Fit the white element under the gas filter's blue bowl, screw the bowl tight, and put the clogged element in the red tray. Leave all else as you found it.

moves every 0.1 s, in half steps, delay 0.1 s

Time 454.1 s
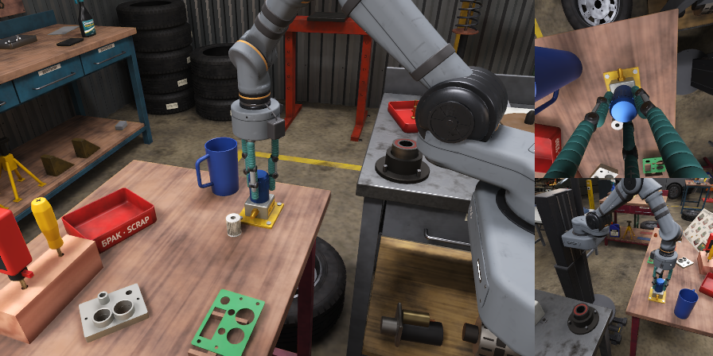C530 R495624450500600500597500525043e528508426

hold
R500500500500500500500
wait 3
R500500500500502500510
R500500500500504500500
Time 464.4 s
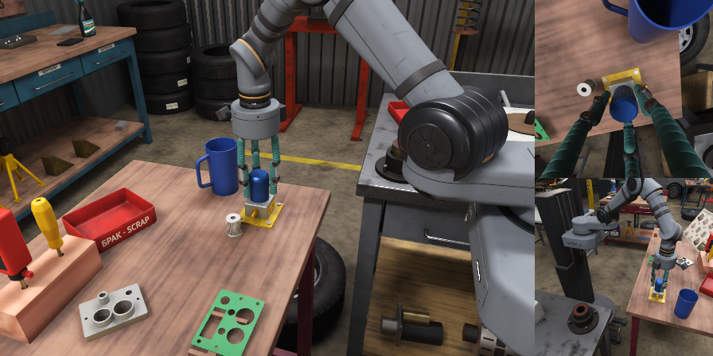C530 R495623450500600500505500600054e524511416

R500500500500606500500
R500500500500602500484
R500500500500584500500
R502500500500554498500
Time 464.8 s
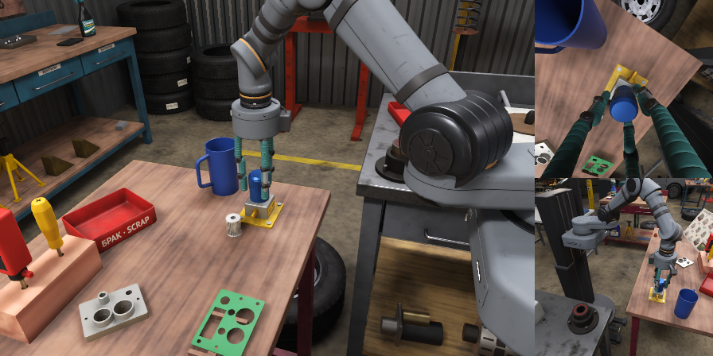C530 R495623450500600500571501570050e524513415

R500500500500508498500
R500500500500464500500
R500500500500426500500
R500500500500402500493
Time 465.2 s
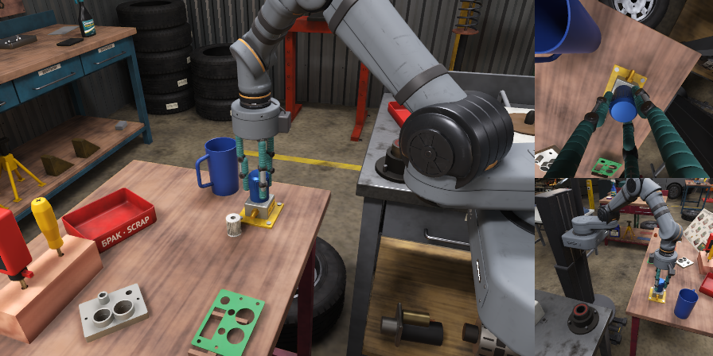C530 R495623450500600500555500583044e524512415

R500500500500394500500
R500500500500394500500
R500500500500394500500
R500500500500394500500
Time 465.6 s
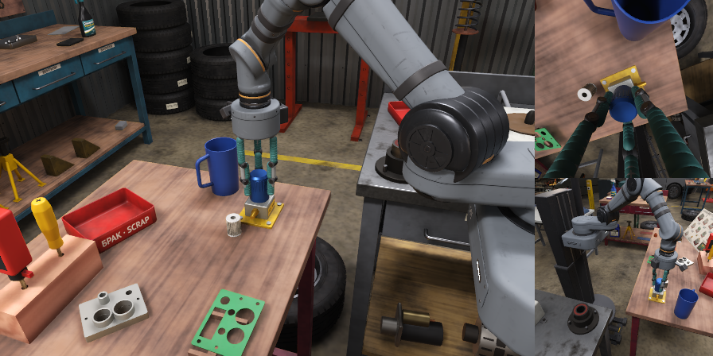C530 R495623450500600500478500597043e524511417

R500500500500392502500
R500500500500392502500
R500500500500394502500
R500500500500394502500
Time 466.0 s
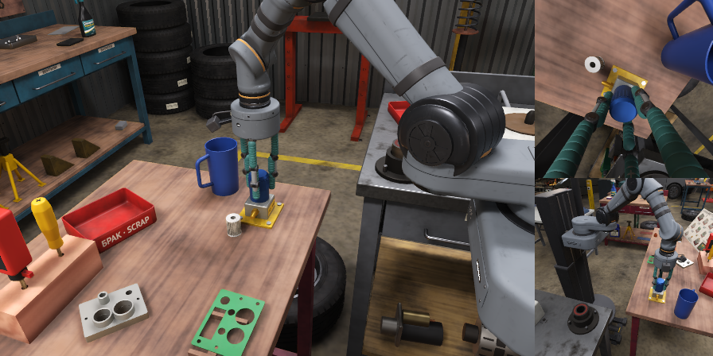C530 R495623450501600500413501550043e524510419

R500500500500392502500
R500500500500392502500
R500500500500394502500
R500500500500394500500
